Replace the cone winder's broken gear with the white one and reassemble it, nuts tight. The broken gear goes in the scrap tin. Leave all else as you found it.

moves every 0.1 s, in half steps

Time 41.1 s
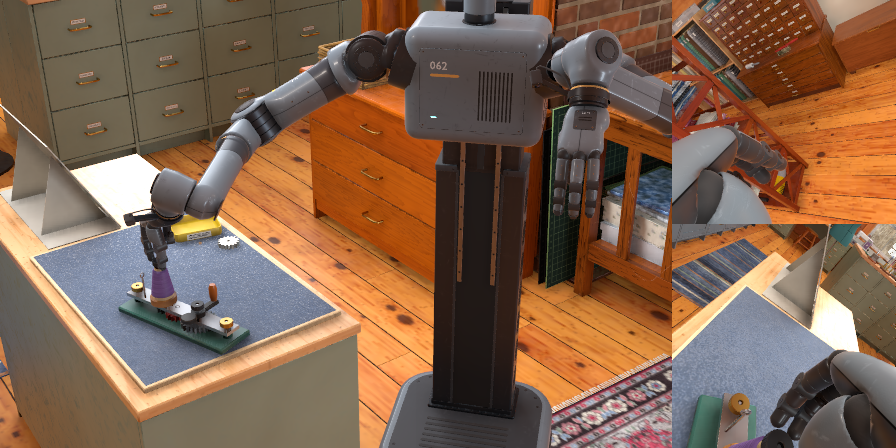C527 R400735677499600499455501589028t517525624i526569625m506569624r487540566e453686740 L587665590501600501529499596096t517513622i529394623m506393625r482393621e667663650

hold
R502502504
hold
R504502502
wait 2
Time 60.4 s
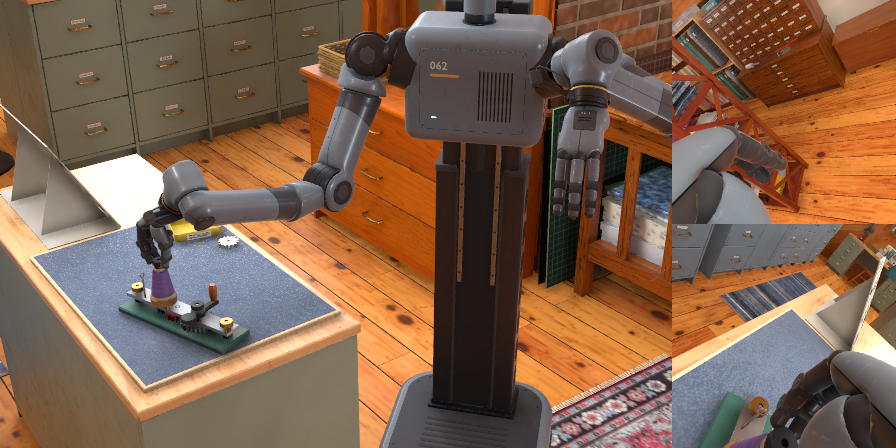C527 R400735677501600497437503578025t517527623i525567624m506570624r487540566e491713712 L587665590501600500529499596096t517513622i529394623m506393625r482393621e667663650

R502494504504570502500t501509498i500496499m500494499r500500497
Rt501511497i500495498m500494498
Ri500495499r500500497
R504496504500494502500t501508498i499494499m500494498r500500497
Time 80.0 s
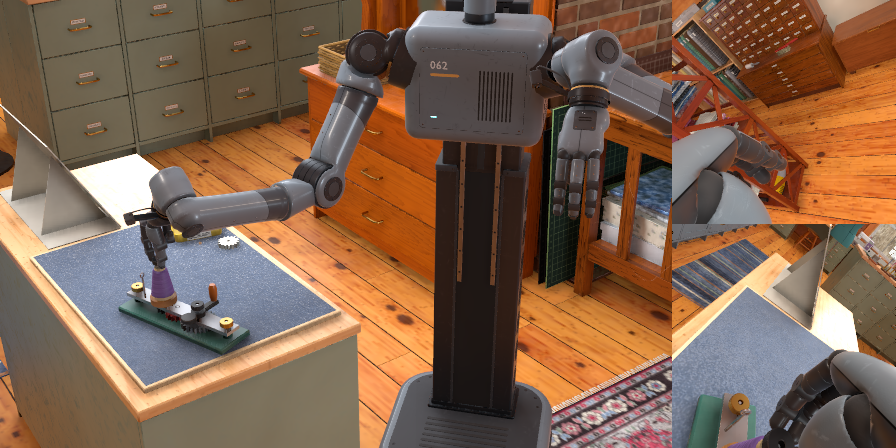C527 R399735678500600499455501589020t517529623i525565624m506565624r487540566e486708707 L587665590501600501529499596096t517513622i529394623m506393625r482393621e667663650

R500500502498452500500m500495498r500500497
R502500502498408500500r500500497e517536567
R504500504498388500500t502512497m500494498r500500497
R502500504500384500500t502514496i499492498r500500497
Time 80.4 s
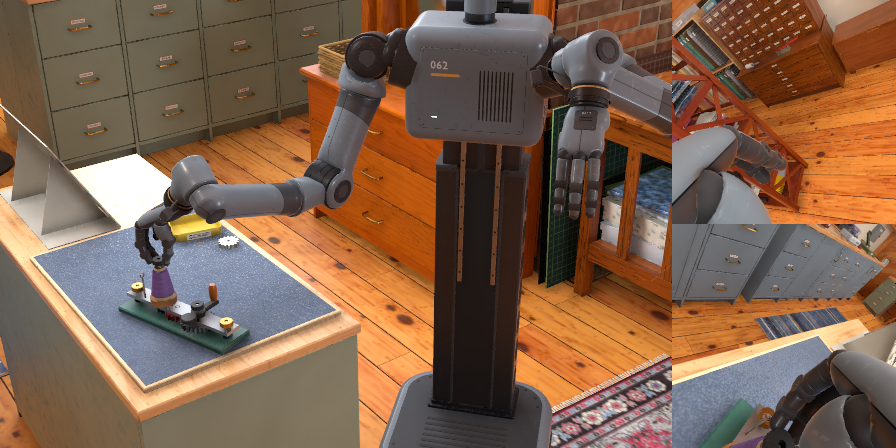C527 R400735678500600499409500541019t517529623i525565625m506565624r487540562e490716722 L588665590501600501529499596096t517513622i529394623m506393625r482393621e667663650

R502500504500382502500t502516495i499491497m500493497r500500497e499516588
R502500504498382502500t502517494
R502500504498384500500t502517495r500501497
R500500504498384498500
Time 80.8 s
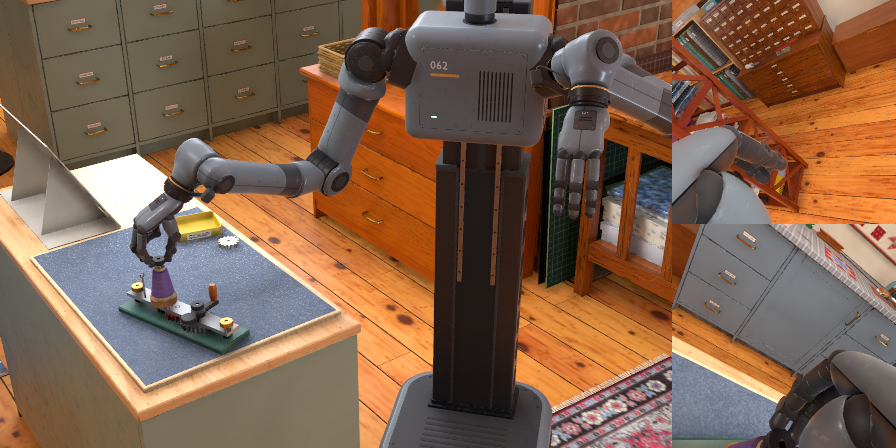C527 R400734678499600500411499455018t517530623i525565624m506564624r487541559e490718743 L587665590501600501529499596096t517513622i529394623m506393625r482393621e667663650

R500500504498384498500
R500500504498384500500r500501499
R500500504498384500500
R500500504498384498500e411440487
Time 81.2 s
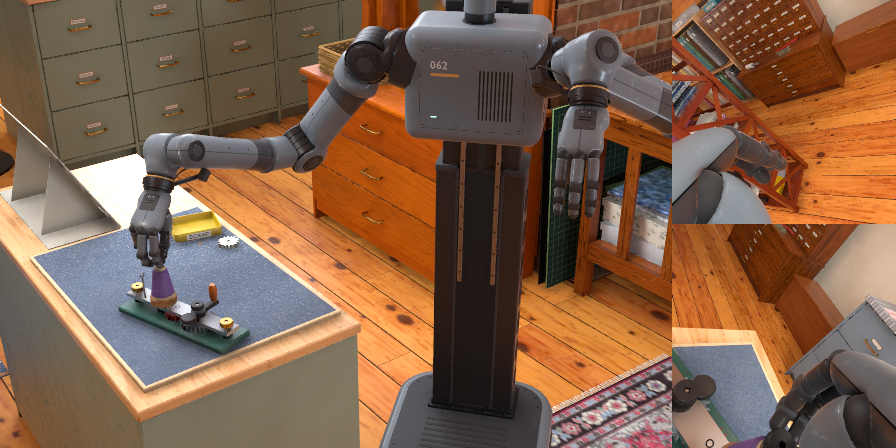C527 R400734678498600500479499402018t517529623i525564624m506564624r487542557e477709756 L587665591501600501529499596096t517513622i529394623m506393625r482393621e667663650

R500500504498384498500
R500498502498392498500
R500498502498434498500
R500498502500478498500
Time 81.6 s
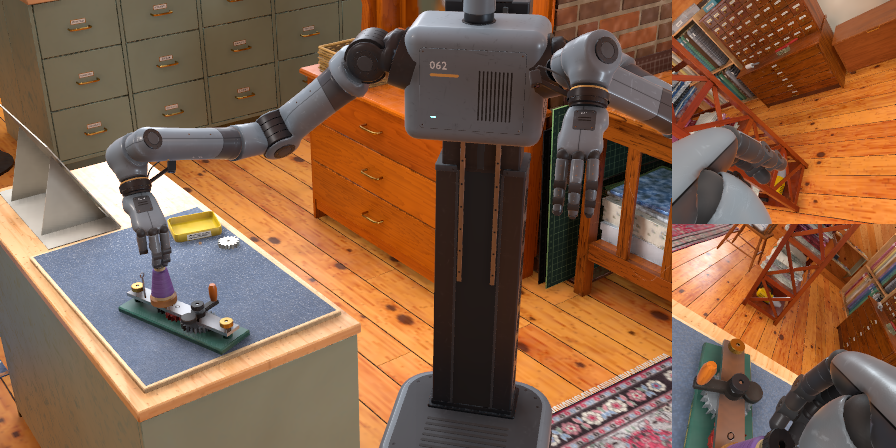C527 R400734678499600498539499408018t517529623i525564624m506564624r487542557e462698751 L587665590501600501529499596096t517513622i529394623m506393625r482393621e667663650

R502498502
hold
Rt502512497i500494499m500496499r500501499
R502500502
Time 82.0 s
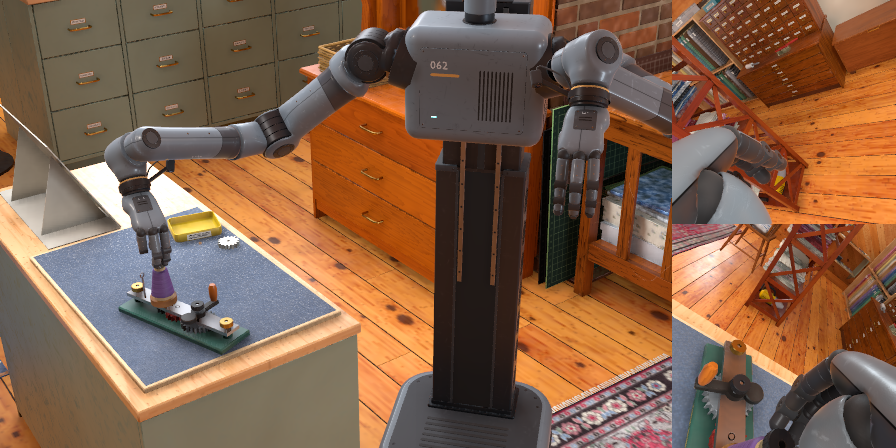C527 R400733678499600499540499408019t517529623i525565624m506564624r486543557e462697750 L587665590501600501529499596096t517513622i529394623m506393625r482393621e667663650

R502498502
R502496502
R502494502
R502494502
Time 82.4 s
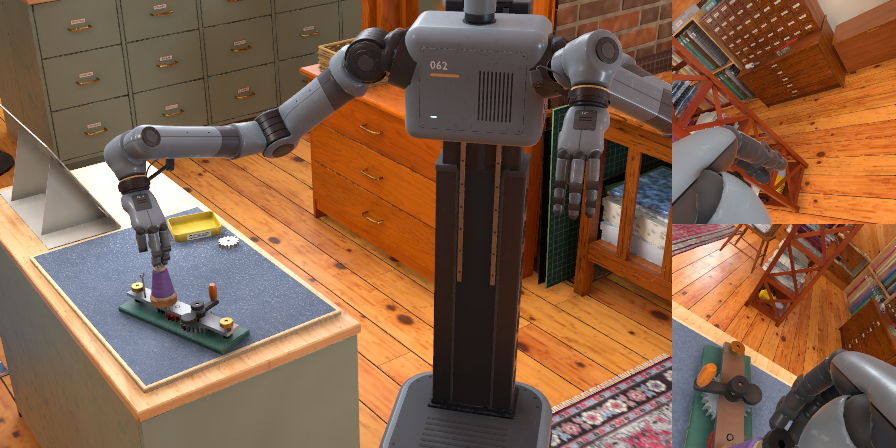C527 R400732678499600499540499408019t517530623i525565625m506565624r486543556e462697750 L587665590501600501529499596096t517513622i529394623m506393625r482393621e667663650

R502492502
R504492502
R504492502
hold
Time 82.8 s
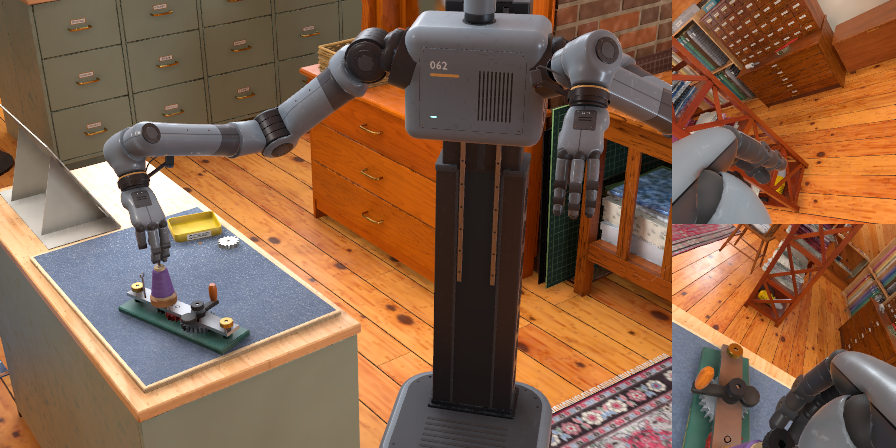C527 R400730677499600499540499408019t517530623i525565625m506565624r486543556e461696750 L587665590501600501529499596096t517513622i529394623m506393625r482393621e667663650

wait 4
R504500504
hold
hold
hold
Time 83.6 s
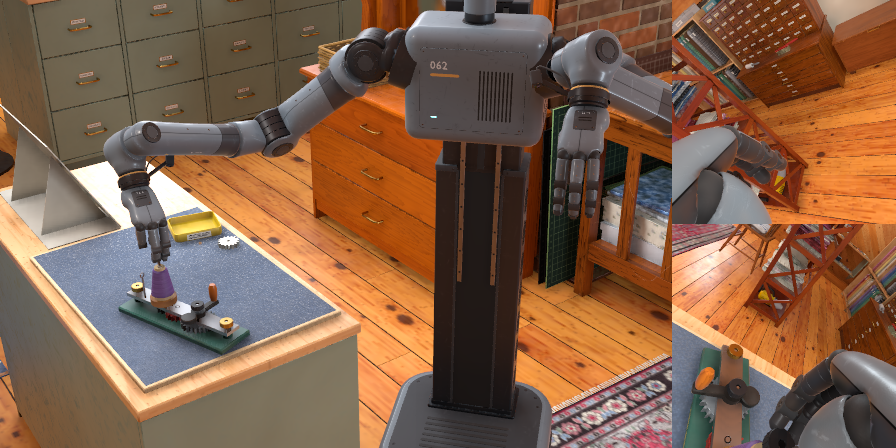C527 R400730678499600499540499408019t517530623i525565625m506565624r486543556e461696751 L587665590501600501529499596096t517513622i529394623m506393625r482393621e667663650

R504484498500502500500
R505470490498506500500t500511497
R507474467498516500500
R513490443500528500500
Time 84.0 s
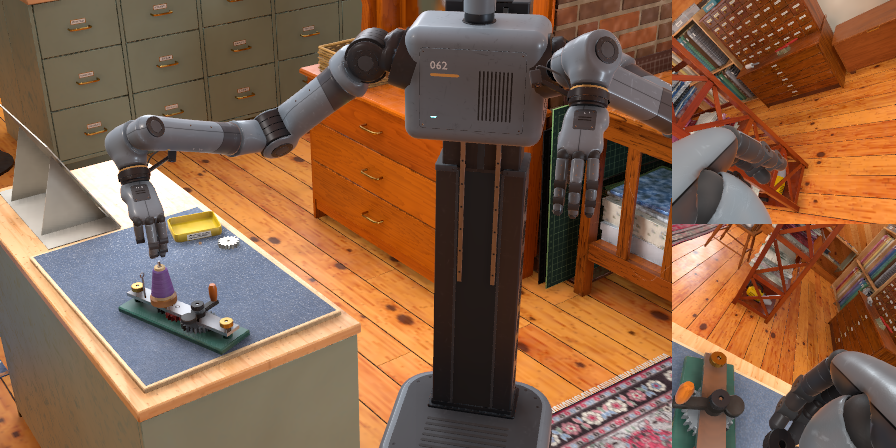C527 R400726674499600498534499406019t516530623i525565625m506565624r486543556e461697750 L587665590501600501529499596096t517513622i529394623m506393625r482393621e667663650

R516512422500538500500
R517534410500544500500t502512497i499492498
R517556412500542500500t502514496m500494498
R518570420498538500500t503516495i499491497m500493497
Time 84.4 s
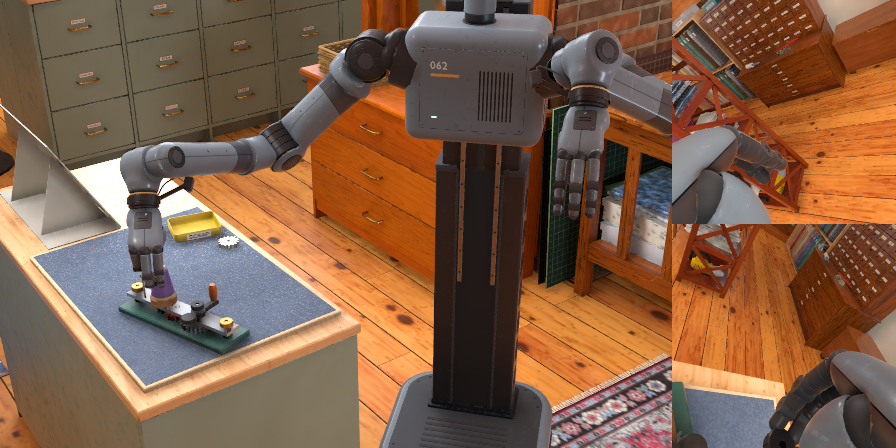C527 R403732656500600499504499400019t516530623i525565625m506565624r486543556e465701742 L587665590501600501529499596096t517513622i529394623m506393625r482393621e667663650

R516576424498538502500t503517495
R516576428498536502500i499490497
R515572441498530502500
R511568457500522502500
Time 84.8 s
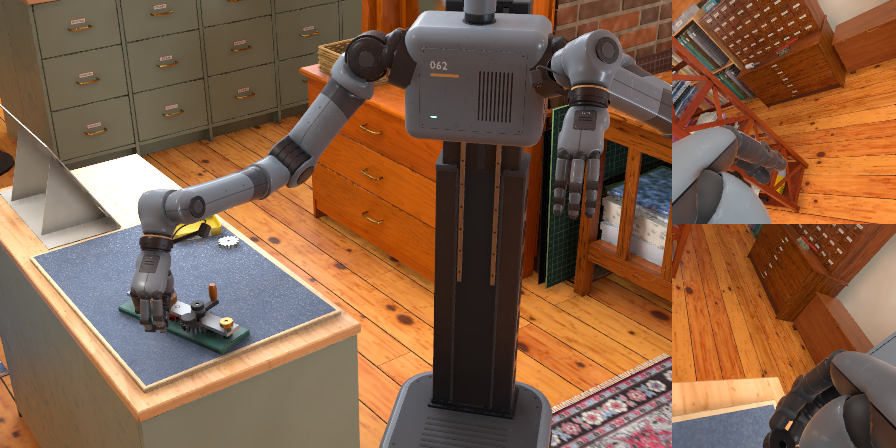C527 R405750639501600499476499403018t516530623i525564625m506565624r486543556e471706732 L587665590501600501529499596096t517513622i529394623m506393625r482393621e667663650

R508566477500512502500
R506564494498506502500
R504554502
R502538504
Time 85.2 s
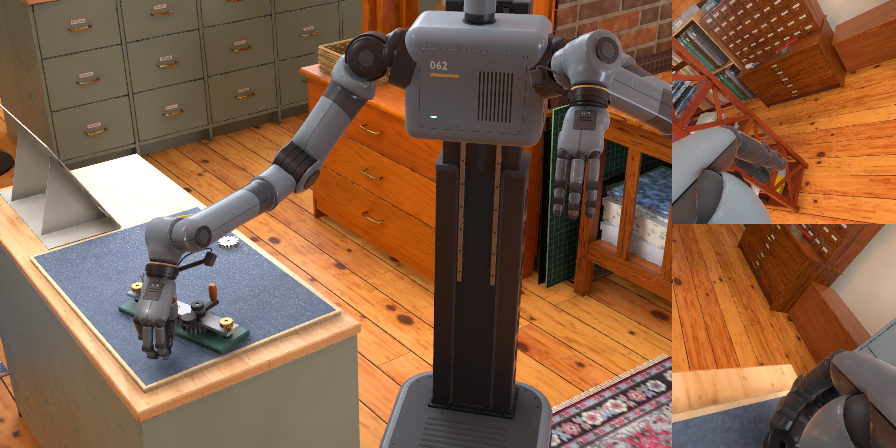C527 R406762636500600498471498404018t516530623i525564625m506565624r486543556e474708728 L587665590501600501529499596096t517513622i529394623m506393625r482393621e667663650

R502520504t503514496i499492498m500495499
Rt503511497i499493498m500496499
hold
hold
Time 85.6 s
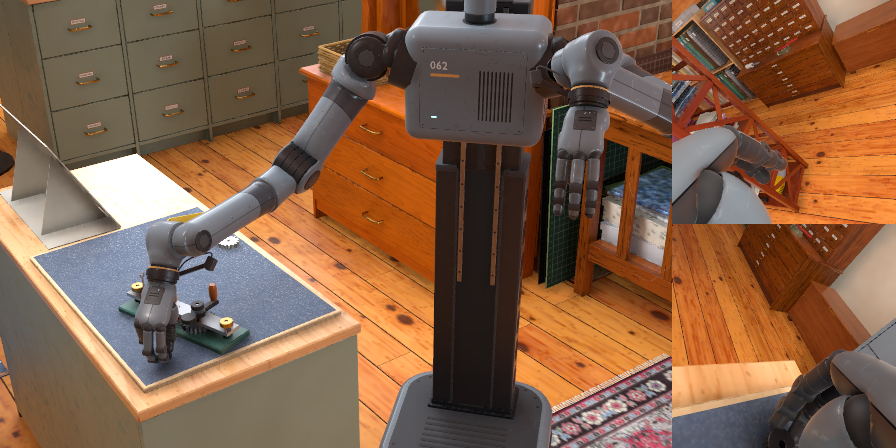C527 R405764637500600498471498404019t517530623i525565625m506565625r486543556e474708727 L587665590501600501529499596096t517513622i529394623m506393625r482393621e667663650

hold
R504504502
R504508502
R502506502
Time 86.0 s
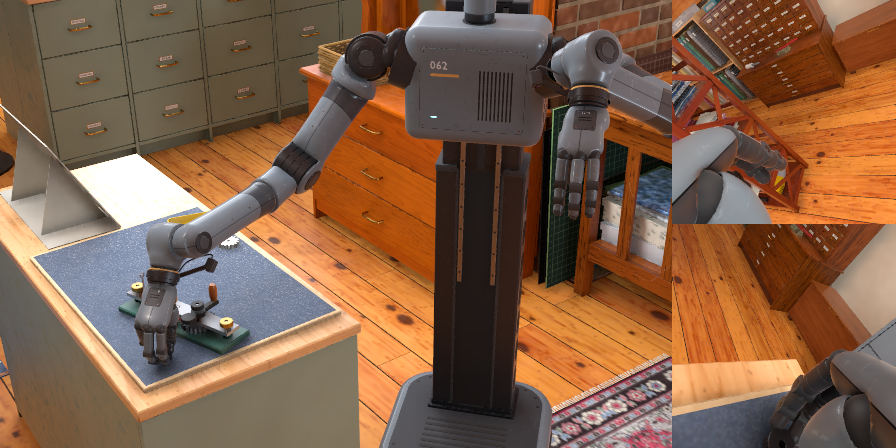C527 R406766637500600498471498404019t517530623i525565625m506565624r486543556e474708727 L587665590501600501529499596096t517513622i529394623m506393625r482393621e667663650

R502504504
R502504504
hold
R504502502
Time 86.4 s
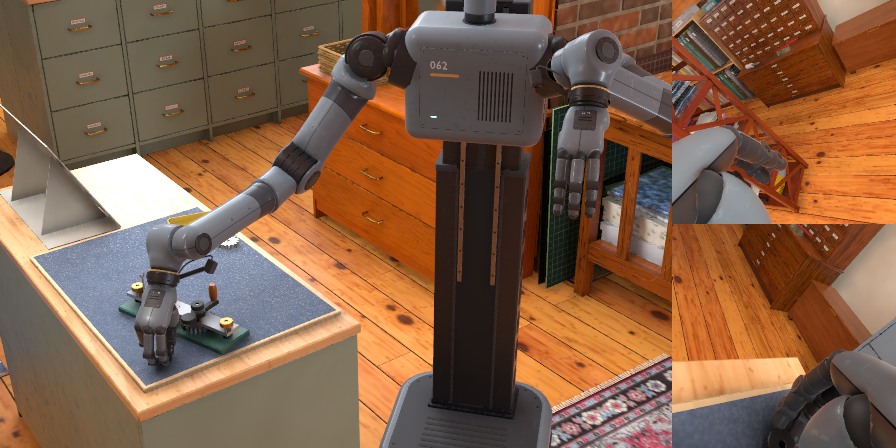C527 R405766637500600498471498404019t517530623i525565625m506565624r486543556e474708727 L587665590501600501529499596096t517513622i529394623m506393625r482393621e667663650

R504504502
R504506502
R502498504t501512497 L502502504
R502498504
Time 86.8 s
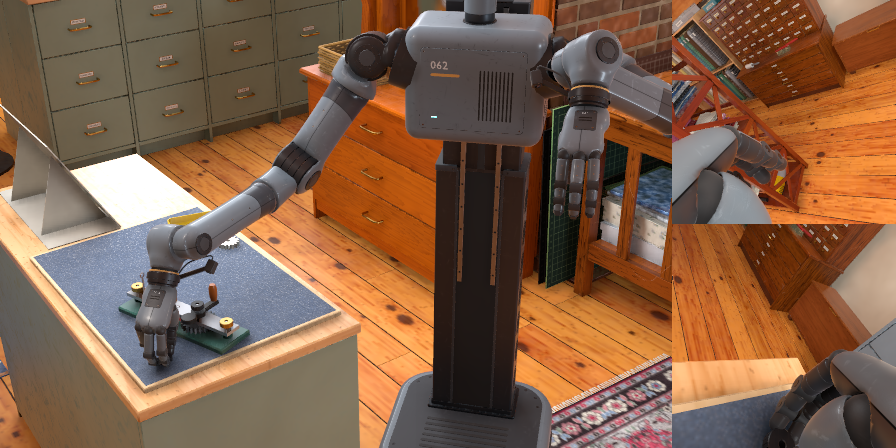C527 R406766637500600498471498404019t517529623i525565625m506565624r486543556e474708727 L588665590501600501529499596096t517513622i529394623m506393625r482393621e667663650

hold
hold
hold
hold
R504500502t501508498i500496499m500497499
